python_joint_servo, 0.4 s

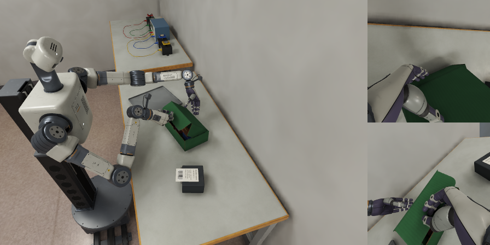R joints 38 8 -51 115 0 -85 125, 556 85 1003, 44 77 -46, 77 -58 -25, 6, tips 15 37 124, 24 57 125, 6 57 125, -10 40 66, -22 39 60. L joints 70 23 -46 39 82 -85 47, 703 178 938, -37 -77 -52, -69 -14 71, 96, tips 15 10 124, 21 -104 125, 4 -104 126, -13 -104 122, -27 -101 104. Torso joints 682. Base. Camera 538 -845 1807, 8 72 -69, 99 -11 0
right.servo_j([0.667, 0.134, -0.894, 2.009, -0.008, -1.484, 2.185])
right.gripper.move(0.006)
right.move_thumb(0.015, 0.037, 0.124)
right.move_index(0.024, 0.057, 0.125)
right.move_middle(0.006, 0.057, 0.125)
right.move_ring(-0.010, 0.040, 0.066)
right.move_little(-0.022, 0.039, 0.060)
left.servo_j([1.222, 0.398, -0.811, 0.679, 1.425, -1.476, 0.826])
left.gripper.move(0.096)
left.move_thumb(0.015, 0.010, 0.124)
left.move_index(0.021, -0.104, 0.125)
left.move_middle(0.004, -0.104, 0.126)
left.move_ring(-0.013, -0.104, 0.122)
left.move_little(-0.027, -0.101, 0.104)
torso.move(0.682)
base.move(0.000, 0.000, 0.000)

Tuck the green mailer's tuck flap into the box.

right.servo_j([0.618, 0.160, -0.917, 1.985, -0.055, -1.389, 2.215])
right.move_thumb(0.015, 0.036, 0.124)
right.move_middle(0.006, 0.058, 0.125)
right.move_little(-0.021, 0.039, 0.060)
left.servo_j([1.159, 0.438, -0.805, 0.795, 1.420, -1.446, 0.848])
left.move_ring(-0.013, -0.105, 0.122)
left.move_little(-0.028, -0.103, 0.104)
torso.move(0.683)
